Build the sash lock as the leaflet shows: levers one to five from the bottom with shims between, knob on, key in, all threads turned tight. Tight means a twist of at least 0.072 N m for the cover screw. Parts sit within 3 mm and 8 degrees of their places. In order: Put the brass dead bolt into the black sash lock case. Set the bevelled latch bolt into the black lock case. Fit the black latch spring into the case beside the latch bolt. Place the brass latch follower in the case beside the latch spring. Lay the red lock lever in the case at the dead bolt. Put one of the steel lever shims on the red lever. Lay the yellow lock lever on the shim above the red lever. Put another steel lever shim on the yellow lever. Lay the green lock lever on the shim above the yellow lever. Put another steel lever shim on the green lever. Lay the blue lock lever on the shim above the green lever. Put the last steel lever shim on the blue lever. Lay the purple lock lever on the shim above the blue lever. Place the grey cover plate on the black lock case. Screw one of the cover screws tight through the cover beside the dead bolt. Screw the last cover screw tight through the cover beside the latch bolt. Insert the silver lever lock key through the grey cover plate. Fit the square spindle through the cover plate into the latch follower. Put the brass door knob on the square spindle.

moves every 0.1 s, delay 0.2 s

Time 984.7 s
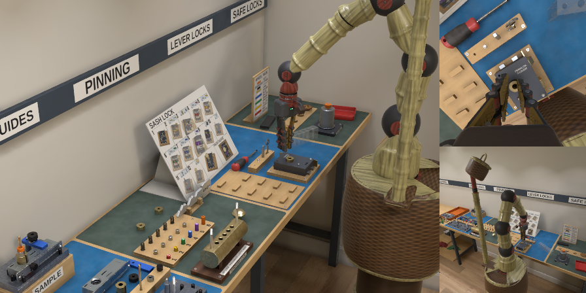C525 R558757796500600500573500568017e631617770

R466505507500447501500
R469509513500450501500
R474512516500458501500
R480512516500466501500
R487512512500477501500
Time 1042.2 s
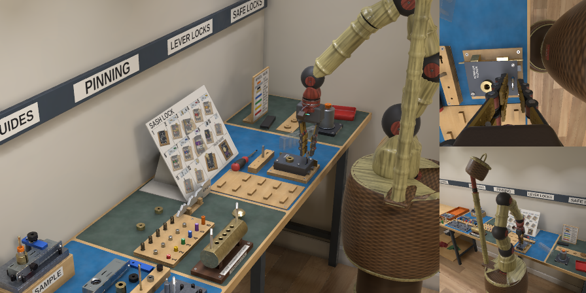C525 R581756789500600501588500452018e653615762

hold
hold
hold
R494490505500485500500
R486484509500469500500
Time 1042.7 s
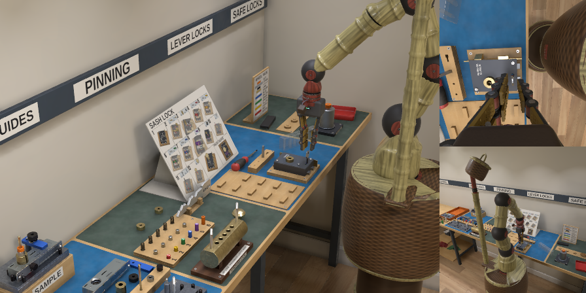C525 R581753789500600501588500452018e654615762

R482486512500460500500
R483495511500458500500
R483499511500458500500
R484500510500458500500
R484500511500458501500
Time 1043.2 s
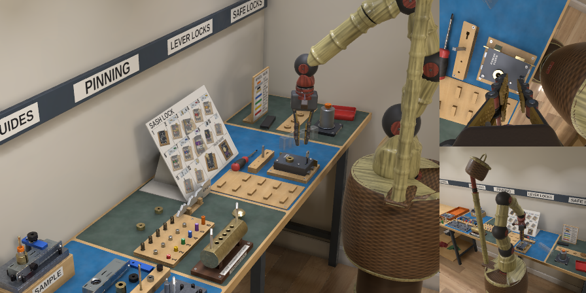C525 R572749794501600500599499515018e648614764

R483500511500458501500
R484500510500458500500
R483500510501457500500
R483500510501457501500
R484500510500458501500
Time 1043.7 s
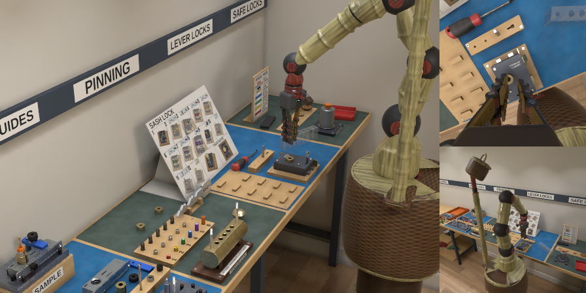C525 R563750799501600500562499578018e639615768

R484499511500458501500
R484500511500458500500
R484500511500458500500
R484500510500458500500
R484500510501458501500
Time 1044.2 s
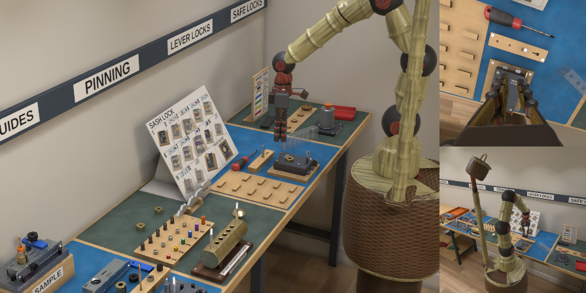C525 R554751804501600500492500600018e630617772

R484500510501458501500
R484500510500458501500
R484502510500460500500
R486505509500465500500
R489510507500472501500
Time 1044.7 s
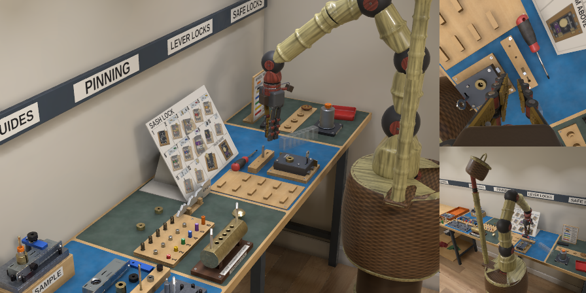C525 R545752809501600500427501569018e622620776

R493514505500483501500
R497516503
R500510501
hold
hold
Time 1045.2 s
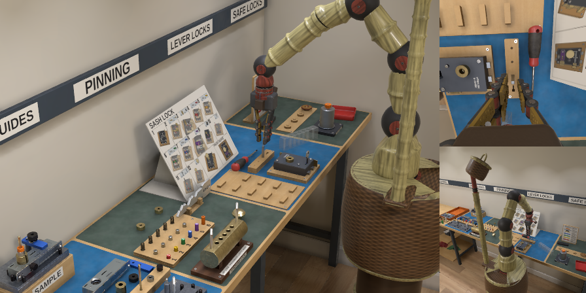C525 R541759812501600500412501547018e616623779

hold
R502508501
R503517501
R503519501500501500500
R502512501
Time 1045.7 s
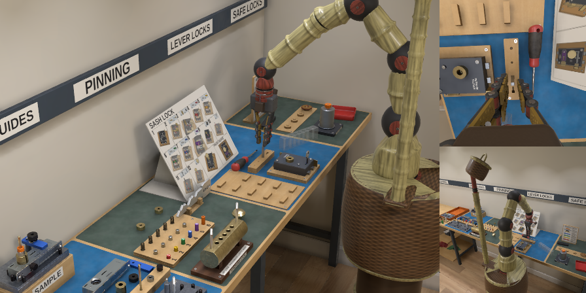C525 R542762812501600500412501547018e614624780

hold
R502500500
hold
R501499500500500501482
hold
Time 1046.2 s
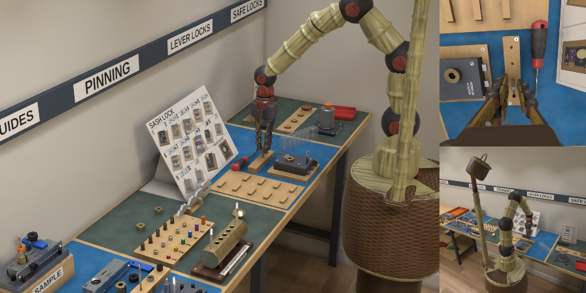C525 R542766812500600500412500548018e613625780

hold
R501498501
hold
hold
hold
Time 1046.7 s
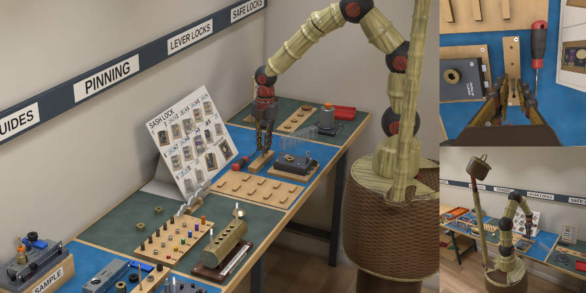C525 R542766812500600500412500548008e613625780

hold
hold
hold
hold
hold
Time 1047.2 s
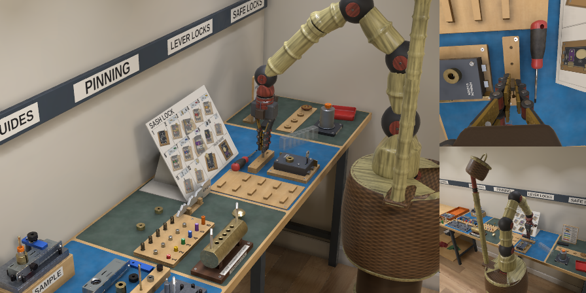C525 R542766812500600500412500548007e613625780

R501492500
R501485500
R501481500
R502482500
R504479498
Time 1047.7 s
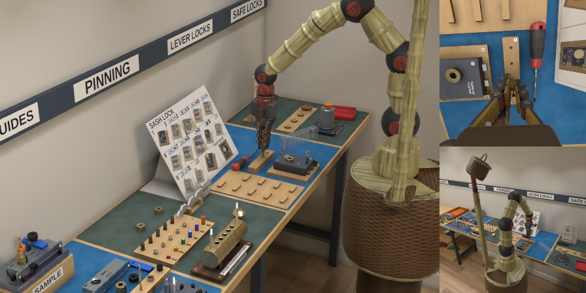C525 R542762812499600500412499548006e615624779

R509475494
R520473483
R533475472500499499500
R541478465
R542481464
